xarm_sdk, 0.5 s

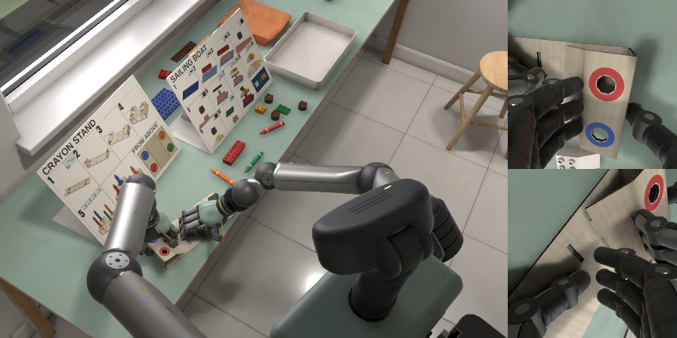R 616 -61 24, 42 58 -69, 41 56 72, 4, tips 0 -11 144, 23 11 146, 0 11 147, -23 11 147. L 627 26 51, 1 -14 -99, 2 99 -14, 38, tips 0 39 145, 23 -17 148, 0 -16 147, -23 -15 147. Base. Camera -32 379 1336, 41 -45 -79, -71 -71 3
right.set_servo_cartesian([616.4, -60.6, 24.2, 134.0, 0.1, 144.2])
right.set_gripper_position(29)
right.move_thumb(0.0, -10.9, 144.3)
right.move_index(23.0, 10.6, 146.5)
right.move_middle(0.0, 11.1, 146.6)
right.move_ring(-23.0, 10.7, 146.5)
left.set_servo_cartesian([627.5, 26.4, 51.3, -172.0, 0.6, 179.0])
left.set_gripper_position(253)
left.move_thumb(0.0, 39.4, 145.0)
left.move_index(23.0, -17.1, 147.8)
left.move_middle(0.0, -15.8, 147.0)
left.move_ring(-23.0, -15.3, 146.6)
base.move(0.0, 0.0, 0.0)

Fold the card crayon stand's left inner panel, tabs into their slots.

right.set_servo_cartesian([613.4, -61.9, 11.5, 134.8, -0.2, 144.3])
right.set_gripper_position(179)
right.move_thumb(0.0, -33.7, 150.5)
right.move_index(23.0, 11.1, 146.5)
right.move_middle(0.0, 11.1, 146.5)
right.move_ring(-23.0, 11.1, 146.5)
left.set_servo_cartesian([628.0, 26.0, 49.5, -171.9, 0.5, 179.0])
left.set_gripper_position(291)
left.move_thumb(0.0, 40.3, 145.0)
left.move_index(23.0, -24.7, 147.6)
left.move_middle(0.0, -22.3, 145.7)
left.move_ring(-23.0, -20.0, 145.2)
base.move(0.0, -0.1, 0.0)
